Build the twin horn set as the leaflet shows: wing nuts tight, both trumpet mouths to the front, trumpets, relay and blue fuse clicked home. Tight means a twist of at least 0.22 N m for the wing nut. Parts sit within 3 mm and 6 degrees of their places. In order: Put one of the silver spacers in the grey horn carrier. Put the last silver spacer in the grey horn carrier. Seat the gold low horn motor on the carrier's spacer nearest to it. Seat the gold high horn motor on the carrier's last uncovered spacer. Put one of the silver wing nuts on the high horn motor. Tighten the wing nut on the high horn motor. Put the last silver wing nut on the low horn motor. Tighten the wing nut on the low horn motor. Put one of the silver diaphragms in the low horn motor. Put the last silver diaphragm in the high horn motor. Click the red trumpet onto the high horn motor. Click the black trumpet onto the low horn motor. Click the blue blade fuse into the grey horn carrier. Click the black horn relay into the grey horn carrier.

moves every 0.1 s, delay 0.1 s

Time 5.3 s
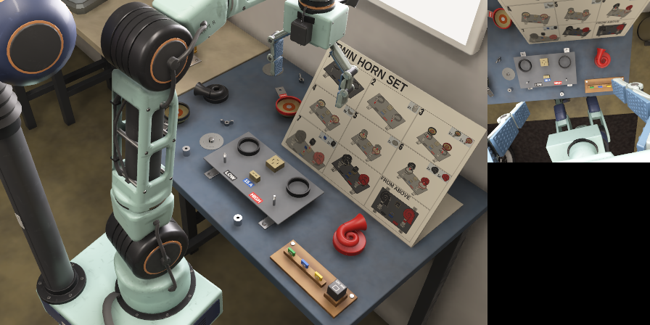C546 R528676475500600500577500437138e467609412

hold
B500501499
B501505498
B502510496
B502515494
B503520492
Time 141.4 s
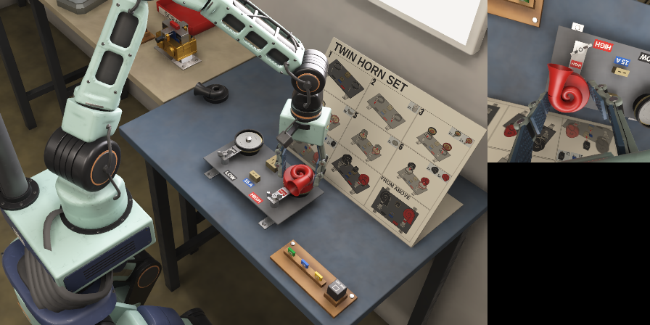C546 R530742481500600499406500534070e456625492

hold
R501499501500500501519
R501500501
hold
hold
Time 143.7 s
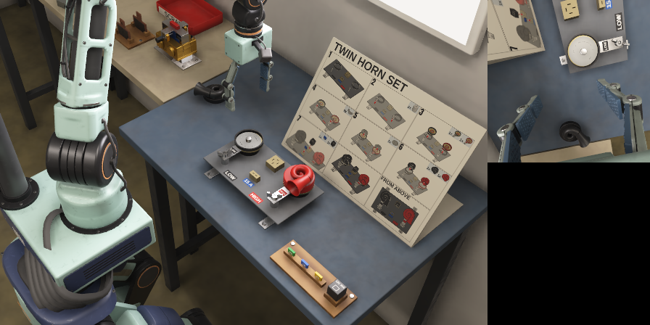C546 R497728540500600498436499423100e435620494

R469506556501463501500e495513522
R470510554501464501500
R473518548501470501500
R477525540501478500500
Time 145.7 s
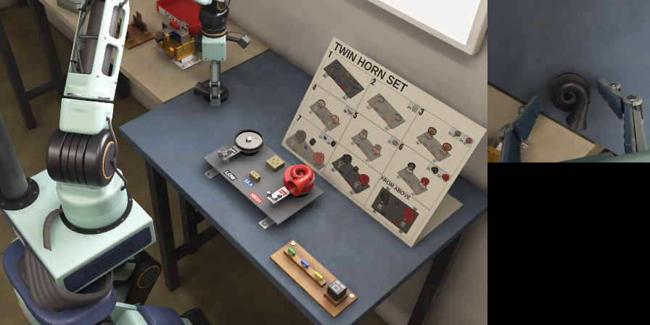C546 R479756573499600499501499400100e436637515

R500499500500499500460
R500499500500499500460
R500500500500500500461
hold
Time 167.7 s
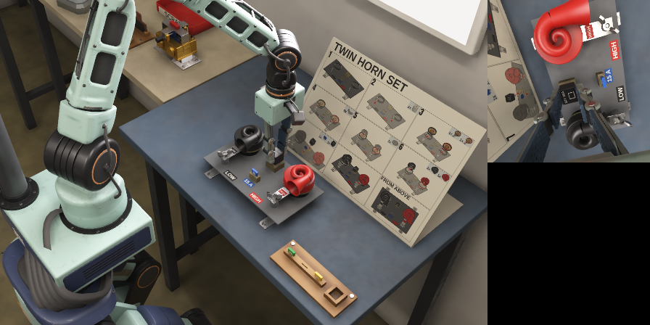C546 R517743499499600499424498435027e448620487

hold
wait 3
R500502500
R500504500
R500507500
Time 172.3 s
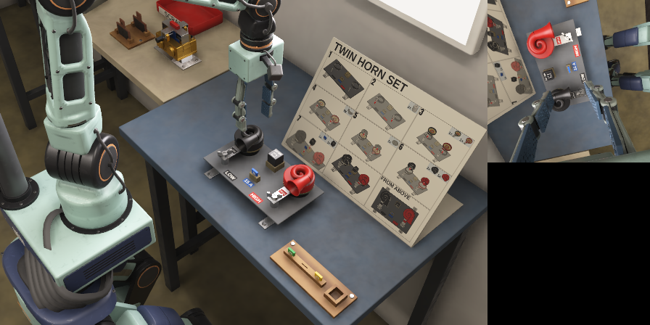C546 R504708492499600499424499435060e430608456

hold
hold
hold
hold
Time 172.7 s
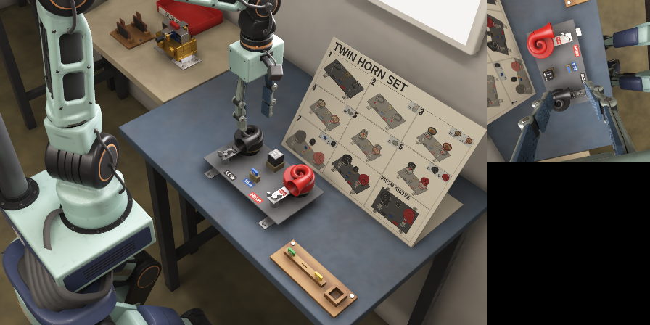C546 R504708492499600499424499435060e430608456

hold
hold
hold
hold
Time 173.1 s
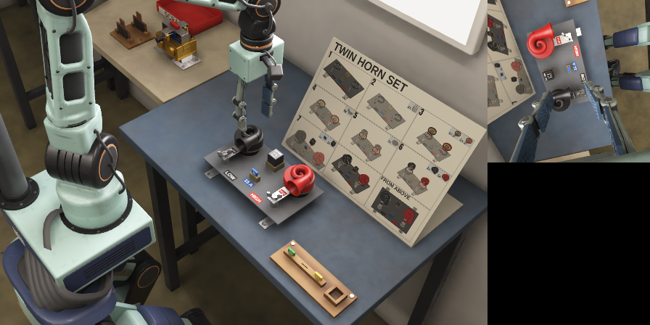C546 R504708492499600499424499435060e430608456

done
